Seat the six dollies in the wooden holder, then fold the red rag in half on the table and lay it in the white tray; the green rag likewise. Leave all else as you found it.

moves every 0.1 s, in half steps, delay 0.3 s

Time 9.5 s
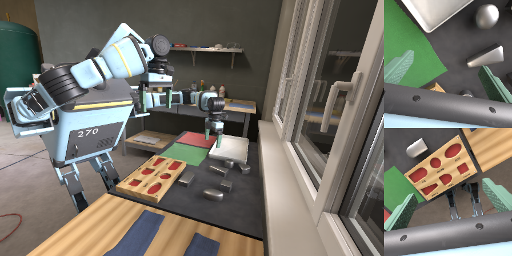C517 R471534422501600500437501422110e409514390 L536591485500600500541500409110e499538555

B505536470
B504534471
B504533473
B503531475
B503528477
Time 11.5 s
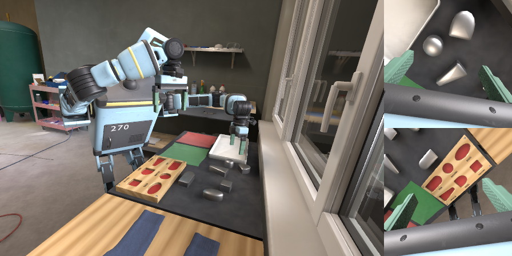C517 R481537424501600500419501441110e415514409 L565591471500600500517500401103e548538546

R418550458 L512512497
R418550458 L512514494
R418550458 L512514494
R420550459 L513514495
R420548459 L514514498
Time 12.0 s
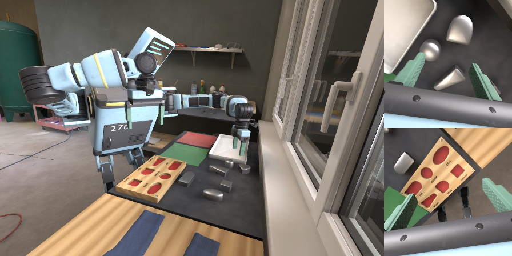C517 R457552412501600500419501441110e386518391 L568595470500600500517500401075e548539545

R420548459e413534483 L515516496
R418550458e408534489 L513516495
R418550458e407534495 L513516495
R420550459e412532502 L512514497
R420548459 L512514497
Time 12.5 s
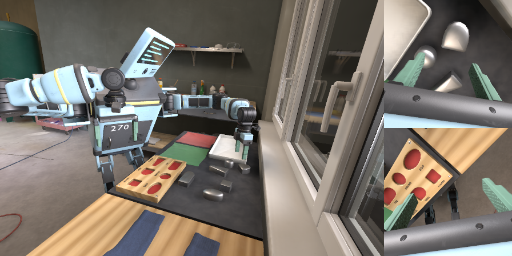C517 R435565400501600500419501441110e362528384 L571599469500600500517500401075e548541542

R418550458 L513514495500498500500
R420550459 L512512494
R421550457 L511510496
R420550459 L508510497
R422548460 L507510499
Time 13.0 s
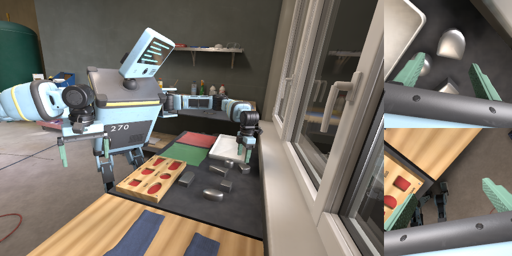C517 R415578390501600500419501441110e342536386 L574603468500600500518500402075e549542541

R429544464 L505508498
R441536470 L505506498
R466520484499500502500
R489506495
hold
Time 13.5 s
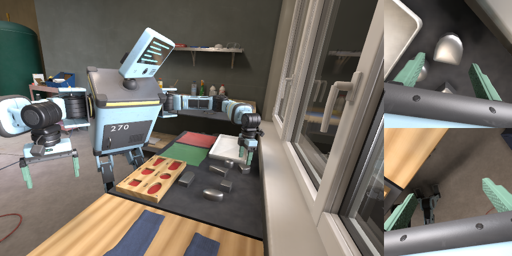C517 R393591379501600500419501441110e319545395 L576605467500600500518500402075e549543539

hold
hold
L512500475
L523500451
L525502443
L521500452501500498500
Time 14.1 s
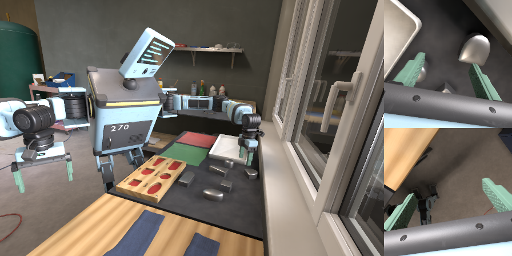C517 R392592378500600500419500441110e318545396 L577605467500600500518500402075e549543536

L512498470e492494461
hold
hold
hold
L502526501
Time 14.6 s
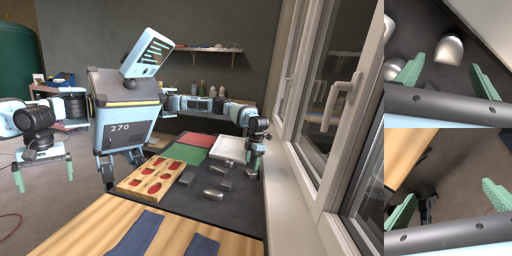C517 R392592378500600500419500441110e318545396 L582605455500600500518500402075e547543523

L502548501500502500500
L499554502
L500544500
L500526500
hold
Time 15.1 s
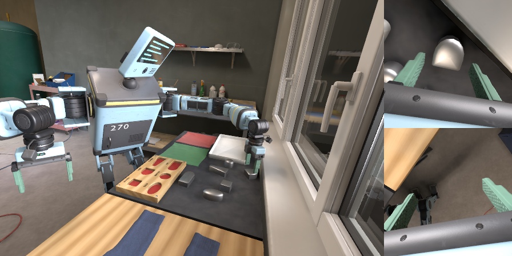C517 R392592378500600500419500441110e318545396 L582612455500600500517500401075e547547523

hold
L500500500500500500460
L500500500500500500460
L500500500500500500460
L500500500500500500460
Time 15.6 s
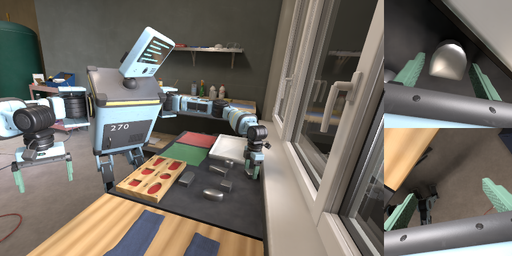C517 R392592378500600500419500441110e318545396 L582617455500600500517500401074e547549523

L500500500500500500490
L500500500500500500490
L500500500500500500490
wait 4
L499464502
L493430501500502500500
L468416493498514499500e503460521
Re500498500 L437428492500528500500e503464526
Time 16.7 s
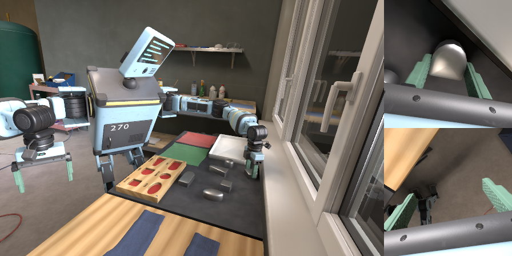C517 R392592378500600500419500441110e318545396 L582617455500600501517501401054e547549523

L414456494500540500500e504474524
L400480492500548500500e502488523
L395496492500550500500e502496514
L393498491502550501500e500498504
L393498493502550501500e499494497
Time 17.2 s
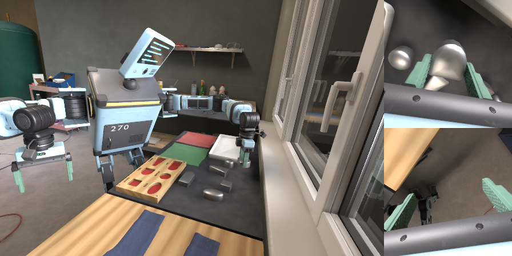C517 R392592378500600500419500441110e318544396 L564601454501600500488500401054e548541529

L393496491499550502500e498494490
L393498491499550502500e497494483
L393496491500550500500e495494473
L393496491502550501500e493496463
L395496492502548501500e491498458
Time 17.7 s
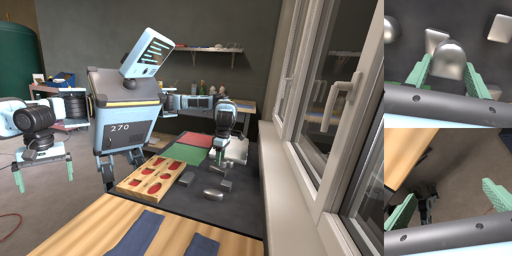C517 R392592378500600500419500441110e318544396 L539601452500600500449500414054e548540529

L396494490500548500500e489492457
L395494492500550500500e486492451
L393496491500550500500e481494442
L395500492500548500500e474494434
L395498492500548500500e470492433
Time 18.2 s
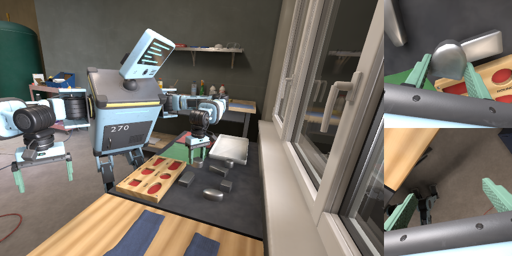C517 R392592378500600500419500441110e318544396 L507601449500600500413500451054e545539516

L396496490500550500500e467492431
L395498492502550501500e461498428
L395496492502548501500e455496427
L395496492500548500500e447498426
L401502493500548500500e444502431
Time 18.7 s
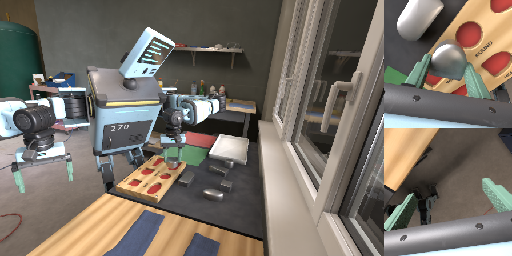C517 R392592378500600500419500441110e318544396 L481602447501600500400501491054e538538501

Re500502500 L427518494500536500500e453512446
L458536495500520500500e470524466
L482532500500508500500e489518486
L496506500499502502500e498500499
L500496500
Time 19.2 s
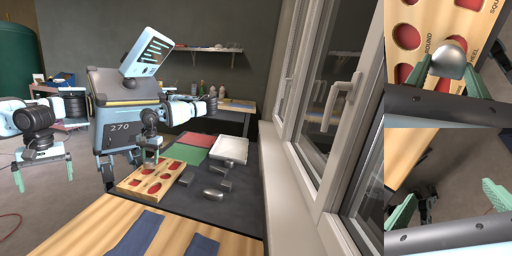C517 R392593378500600500419500441110e318545396 L456606445501600501405501531054e523541481

hold
hold
hold
L499498502
L496500503500498500500
L496502503
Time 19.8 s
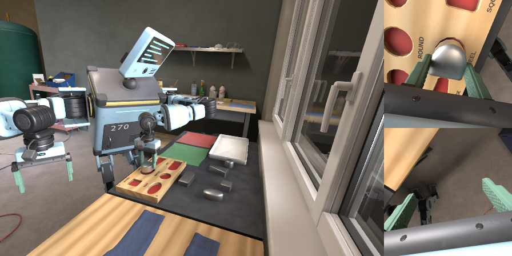C517 R392592378500600500419500441110e318544396 L455608445500600500405500532054e523541481

L497504501
L499506502
L500508500
L500508500
L500510500
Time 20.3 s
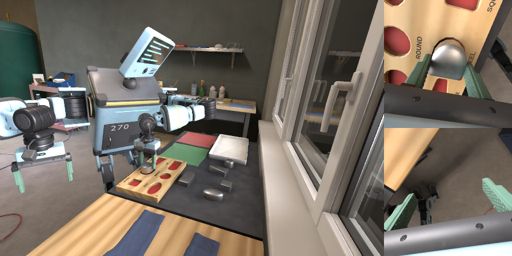C517 R392592378500600500419500441110e318544396 L455609446500600500405500532054e523542480

L500510500
L500510500
hold
L500500500
hold
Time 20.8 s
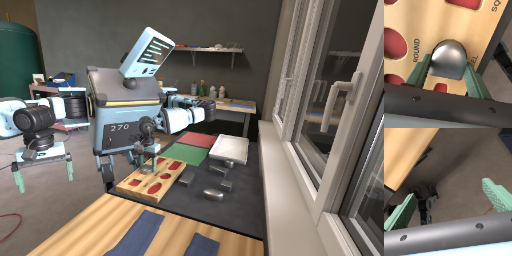C517 R392592378500600500419500441110e318544396 L455613446500600500405500531055e523544480

hold
L500504500501500498513
hold
hold
hold
L506482501
